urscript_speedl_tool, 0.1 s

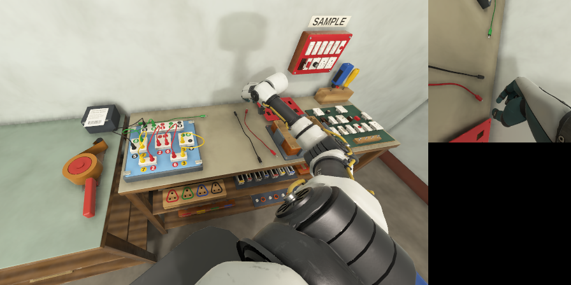R 213 489 691, 34 79 51, -89 9 45, 5, tips 15 32 124, 15 61 125, 6 44 74, -10 40 66, -21 39 60. Base. Head -38 46. Camera 578, 4 77 64, 100 -5 0

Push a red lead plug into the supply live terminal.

speedl(in_tool([0.041, 0.029, 0.095, -0.52, -0.01, -0.23]), a=5)
rq_move(239)
set_thumb([0.000, 0.000, 0.000])
set_index([0.000, 0.000, 0.000])
set_middle([0.000, 0.000, 0.000])
set_ring([0.000, 0.000, 0.000])
set_little([0.000, 0.000, 0.000])
set_base([0.000, 0.000, 0.00])
set_head([0.00, 0.00])
